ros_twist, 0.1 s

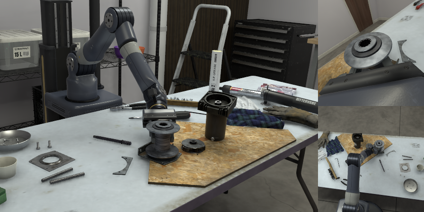R 750 -124 810, 77 -53 -35, -57 -82 0, 49. Camera 1505 -863 1266, -69 65 -31, 68 73 4

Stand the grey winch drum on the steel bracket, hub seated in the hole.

twist: {linear: {x: -0.001, y: 0.000, z: -0.021}, angular: {x: 0.00, y: 0.00, z: 0.00}}
gripper: {position: 0.039}
